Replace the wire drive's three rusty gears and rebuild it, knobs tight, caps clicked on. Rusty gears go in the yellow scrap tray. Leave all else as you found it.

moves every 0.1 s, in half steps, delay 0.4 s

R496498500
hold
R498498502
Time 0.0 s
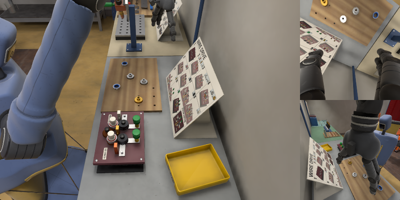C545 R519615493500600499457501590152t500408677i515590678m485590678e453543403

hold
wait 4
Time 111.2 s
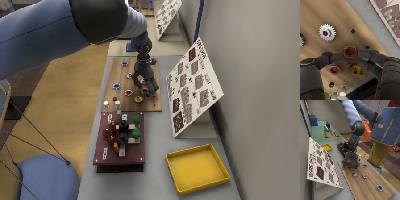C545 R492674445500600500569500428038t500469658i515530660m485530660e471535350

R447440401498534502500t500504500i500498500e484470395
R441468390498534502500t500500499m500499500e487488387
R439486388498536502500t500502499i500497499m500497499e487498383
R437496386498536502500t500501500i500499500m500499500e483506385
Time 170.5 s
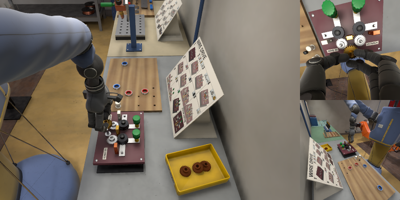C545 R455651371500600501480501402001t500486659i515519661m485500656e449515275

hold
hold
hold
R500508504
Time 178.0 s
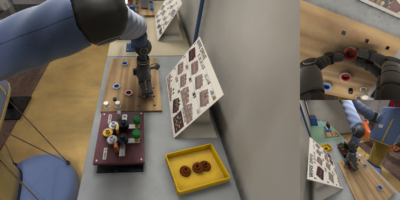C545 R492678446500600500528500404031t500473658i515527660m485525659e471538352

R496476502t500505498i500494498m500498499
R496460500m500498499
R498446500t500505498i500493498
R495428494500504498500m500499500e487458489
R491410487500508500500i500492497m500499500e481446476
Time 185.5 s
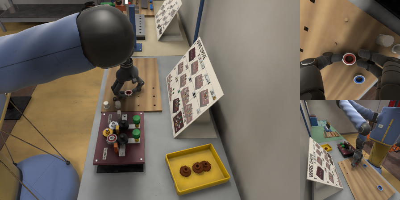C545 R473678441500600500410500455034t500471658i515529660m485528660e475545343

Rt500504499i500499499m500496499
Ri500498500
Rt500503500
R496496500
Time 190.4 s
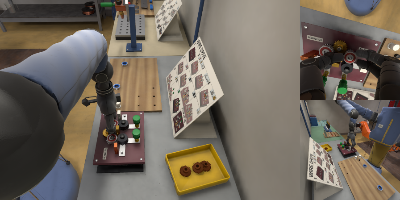C545 R460659379500600500479500598032t500472659i515524659m485529661e461535278

R489478624498430500500t500499500i500499500m500499500e529472620
R488492632500428500500t500501499i500497499m500497499e528482630
R488508630502428500500i500499500m500499500e524494628
R488524624502428500500t500500501i500501501m500499501e522506624
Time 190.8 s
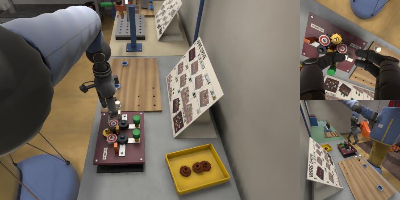C545 R459646389500600500453500588024t500477659i515522660m485523660e459526284

R488554608502430500500m500500501e523526616
R492578587502432498500e525542598
R494584555504442498500e521548566
R497572525502456500500e518542534
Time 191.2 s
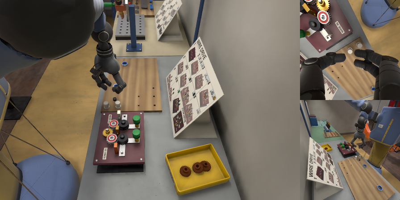C545 R457646418500600499413500550021t500478658i515520659m485522659e465520314

R498546504502472500500e511530511
R498524500502486498500
R496508500
R498502500502500500500
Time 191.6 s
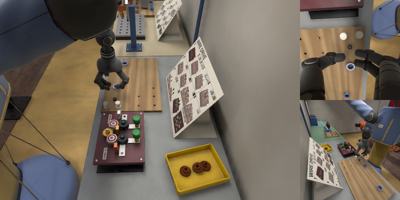C545 R455662434500600499400500505022t500477659i515521660m485522660e469527337

hold
hold
hold
hold
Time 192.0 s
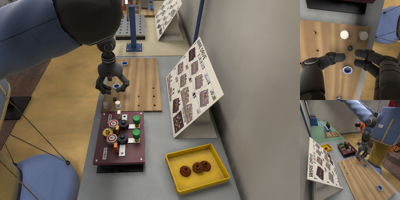C545 R455667434500600500400500494022t500477659i515521660m485522660e470531340

R498516500
R498536500
R498546500
R498546500
R498532500
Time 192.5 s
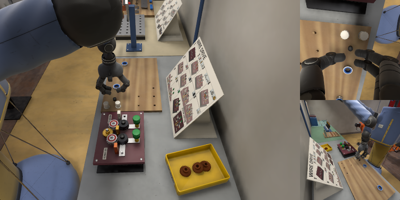C545 R455668434500600500400500495022t500477659i515521660m485522660e470531339

R496516500t500505500i500495500m500496500
R498504500m500495500
Rt500505500i500494500m500495500e498498504
Rt500504500i500495500m500495500
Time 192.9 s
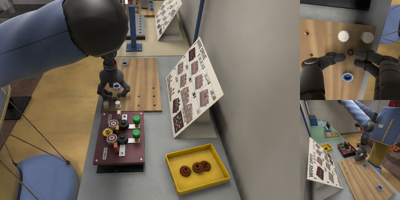C545 R455677434500600500400500495022t500477659i515521660m485522660e473538341

R496498502t500500499i500498499m500499499
Rt500503497i500496497m500497498
Rt500507494i500493495m500495496
Rt500509495i500492496m500494497
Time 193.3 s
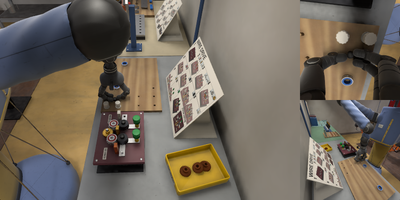C545 R455680434500600500400500495013t500482659i515517661m485517660e473540341

Rt500509496i500490496m500494498
hold
R498498500t500509496i500488495m500497500
Rm500498500
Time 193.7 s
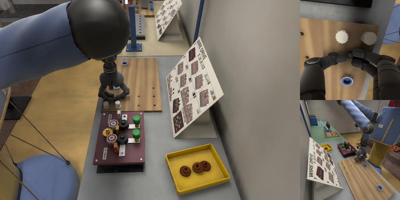C545 R455680434500600500400500495009t500483657i515516660m485513658e473540341

hold
Rt500507496i500488495
Rt500506497i500489495m500501501
Rt500505498i500490496m500502502
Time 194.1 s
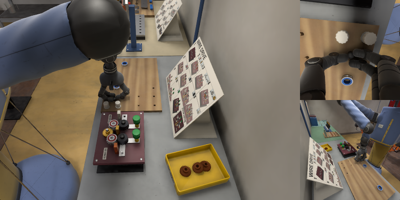C545 R455680434500600500400500495005t500484658i515517661m485507656e473540341

hold
R498496502t500504498i500491496m500502501
R498484502t500503499i500492497m500502501
R498466500
R498450500500496498500
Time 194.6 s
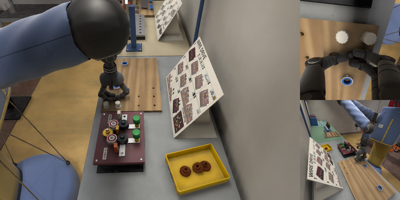C545 R455680434500600500400500495005t500484658i515517661m485508657e473539341

R496438498500490500500m500501500e485456490
R497416490498474500500
R497396474500460500500t500503498m500501500
R496396444500450500500
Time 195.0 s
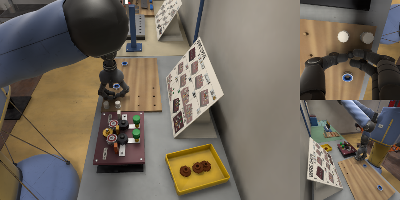C545 R455675434500600500400500494006t500484659i515516661m485509658e472537340

R496412412498444500500i500492496e465434399
R498440388498444502500t500504498m500499500e463452383
R496466374498444502500t500505498i500492496e465472369
R497486367498442502500e465488369
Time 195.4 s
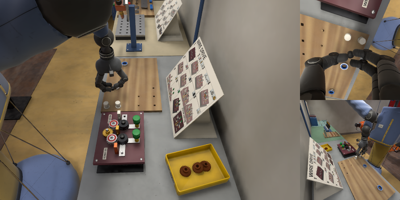C545 R455656429501600501404501472007t500484659i515516661m485510659e468524334

R497496367498442500500
R496508370498444500500
R497518378498448500500e465526379
R498532408498456500500t500504498e480540410
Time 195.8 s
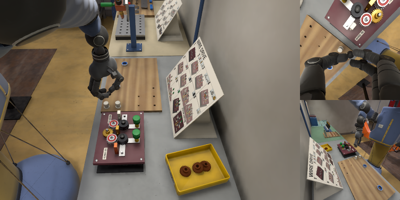C545 R455645404500600501425501434007t500484659i515516661m485510659e460512308

R496540444498468500500m500501500e503564439
R497534476496482500500e515554470
R499518494498492500500
R496504502498496500500
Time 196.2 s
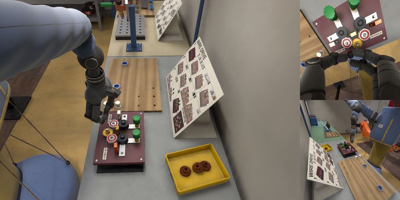C545 R455647376500600501458501409007t500484659i515516661m485510658e451515279

R496500500
hold
R498498500
hold
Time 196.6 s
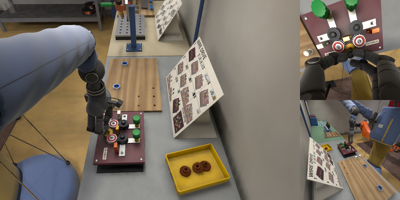C545 R455654371500600501470500405007t500484659i515516661m485510659e452524272

hold
Ri500491495m500499499
R498500502
R498514502m500499500
R498526502
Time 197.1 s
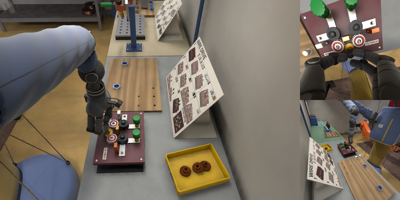C545 R455654371500600500470500404007t500484659i515516661m485510659e453524272

R500526502
R498518502
R496508500
hold
hold
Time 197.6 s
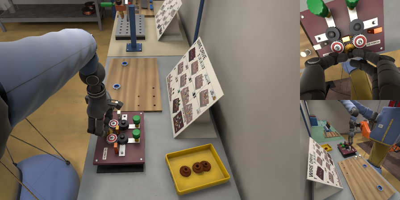C545 R455657371500600500471500404007t500484659i515516661m485510658e454526273

hold
R498502502
R498506502
R498508502
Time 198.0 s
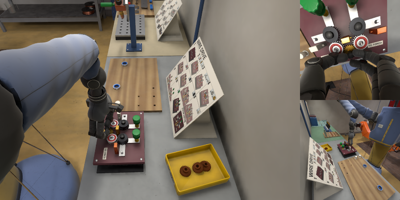C545 R455660371500600500470500404006t500484659i515516661m485509658e455528273

R498512502t500505498i500489494m500499499
R498514500t500509496i500487493m500496498
R498514500i500487495
R498514500500500500500
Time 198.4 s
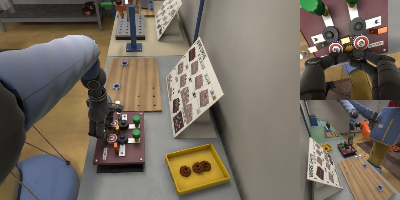C545 R455661371500600500470500404007t500484658i515516661m485509658e456529274

Rt500509496i500489497
hold
hold
R498506500
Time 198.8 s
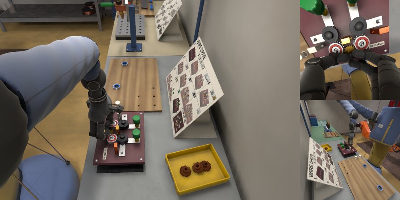C545 R455662371500600500470500404003t500485656i515515658m485506657e456529274

R498500500
R498494500e495498491
R498490500e495498491
Re497502490
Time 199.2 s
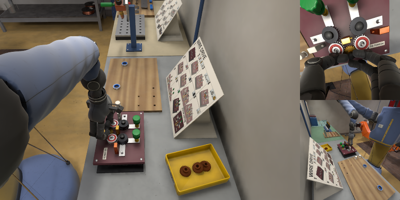C545 R455662371500600500470500404003t500485656i515516658m485506656e456529274

hold
hold
R498496500
R498498500t500507496i500490496
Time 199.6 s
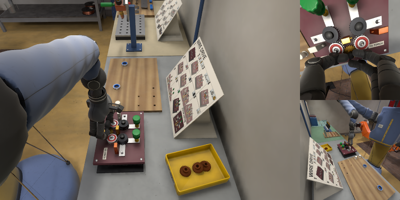C545 R455661371500600500470500404003t500485658i515516660m485506656e456529274

Rt500502499i500497499
Rt500499500i500501500m500501500
Rt500498500i500502500m500502500
Rt500497499i500503500m500504500
Rt500496499i500504500m500505500
Rt500495500i500505500m500510502
Rt500497501m500509503
Rt500499501i500503500m500507503
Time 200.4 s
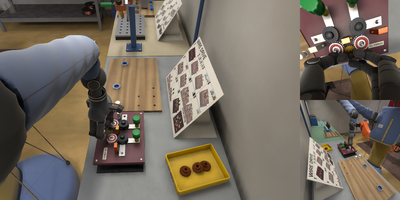C545 R455661371500600500471500404007t500482658i515518660m485507656e456529274

Rm500504502
R496496500
R496482500
R498466502500498500500t500497500i500503500m500505500
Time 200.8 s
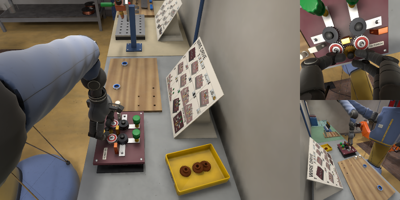C545 R455661371500600500470500404019t500478658i515522660m485517659e456529274

R499446512500490500500i500501500e483470496
R499432526500480500500e485460510
R503438560500466500500e501458546
R508454594500456500500e519462584
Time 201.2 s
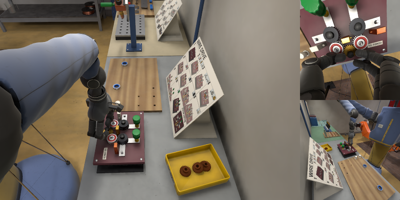C545 R455659371500600500471500404021t500478659i515523660m485519660e455528273

R511476616500452500500e530472609
R512492623500450500500
R511508621500448500500
R509524616502448500500e533510615
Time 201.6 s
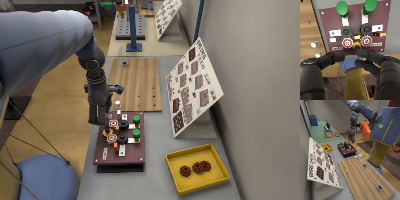C545 R456646380500600500490500400026t500475659i515524660m485524660e453519278

R507552598502450500500e533526599
R506574576502454498500e534542585
R503576546504462498500e526544555
R500564518502470500500e521540526
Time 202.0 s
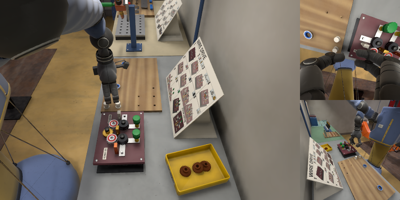C545 R459646407499600499529499404026t500475659i515524660m485524660e460514305

R498542502502482500500
R498520500502492498500
R498506500
hold
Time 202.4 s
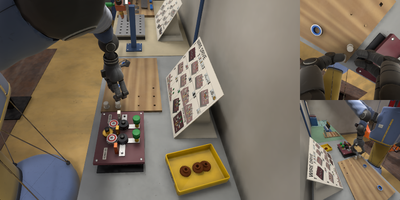C545 R460661421499600499558500419026t500475659i515524660m485524660e466521326

hold
R498510502
R498524502
R500534502
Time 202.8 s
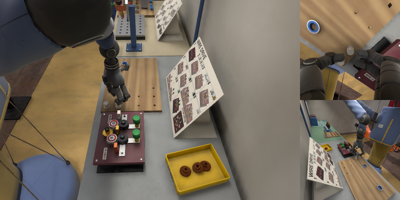C545 R460666421500600500563500423026t500475659i515524660m485524660e468524328

R500536502
R498524500
R498510500t500506500i500496500m500496500
Ri500495500m500495500
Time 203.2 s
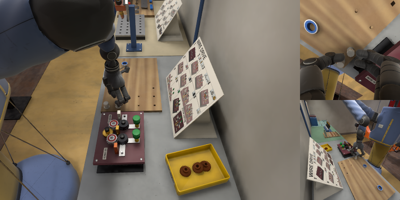C545 R460669421500600500563500422026t500475659i515524660m485524660e469527328

Rt500505500i500495500m500495500
Rt500503500i500495500m500495500
Rt500498500i500495500m500499500
Rt500500499i500499499m500498499
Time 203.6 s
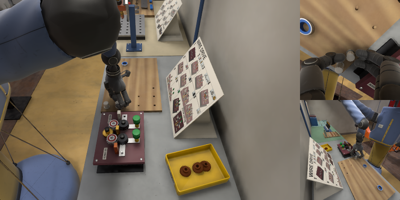C545 R461674421500600500563500422021t500478659i515522660m485522660e470531330

Rt500504497i500497498m500495498
Rt500509495i500495497m500492496
Ri500495497m500492496
Ri500494498m500491496
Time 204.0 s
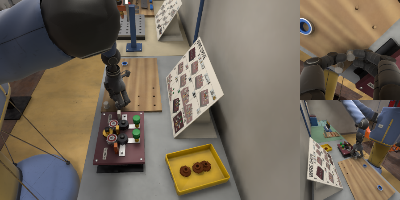C545 R461674421500600500563500422015t500480659i515516660m485519660e470531330

R498500502t500506498i500496499m500492497
hold
Rt500507497i500496498
Rt500508496i500495497m500491496
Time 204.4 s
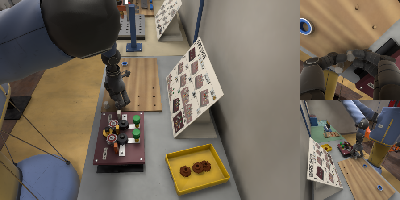C545 R461674421500600500563500422013t500482657i515515659m485519660e470531330

Rt500509496i500494497m500490496
Rt500509495m500490495
Rt500510495i500493496m500489495
R498498500
R496486500
R496470500t500509496i500494497m500490495
R498452500500498500500t500507497i500495498m500491496e489470487
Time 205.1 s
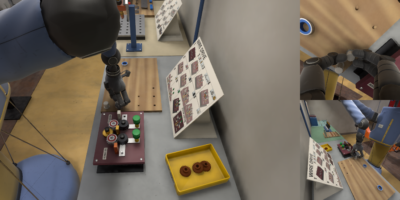C545 R461674422500600500563500422013t500481658i515515659m485518660e470531330

R498440500500496500500e482458486
R497422492500486500500
R498406478500476500500i500495497
R498402448500470500500
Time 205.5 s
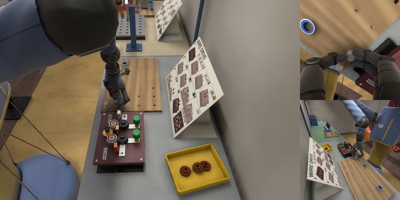C545 R460670421500600500563500422013t500482658i515515659m485518661e470529329

R499416416500468500500t500508496i500494496m500490494e457448402
R500442391498468502500t500509496i500493496m500489494e457464386
R501468379498466502500e460486380
R502486375498466502500e460500376
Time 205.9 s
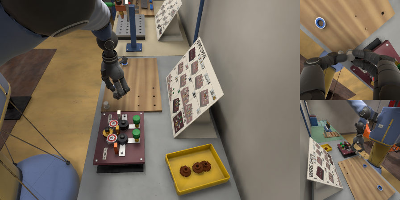C545 R460653417501600501573500432013t500482658i515515659m485518661e464517322

R500496375498468500500e458510378
R499506377498468500500e459520382
R499514383498468500500e462532390
R499526416498476500500e484558413
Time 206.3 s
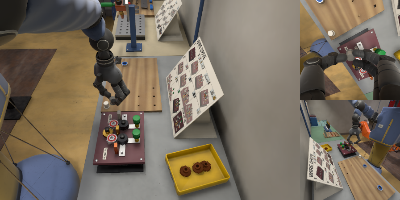C545 R461642393500600501588500452013t500482658i515515659m485518661e454509297

R498536450498482500500e504564445
R500528478496490500500e510540477
R499514494496496500500t500506497i500495497m500491495e508516495
R496504502498498498500
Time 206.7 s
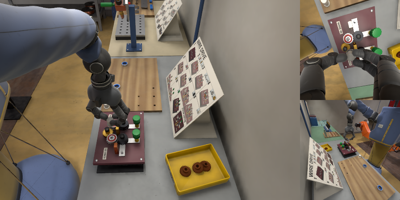C545 R462644367500600502597500475013t500482658i515515659m485518661e445512270

hold
hold
hold
hold
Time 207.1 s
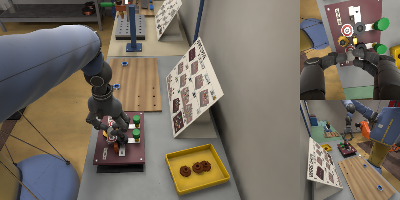C545 R462649362499600500598501481013t500482658i515515659m485518661e446521263

hold
hold
hold
R498508502
R498518504
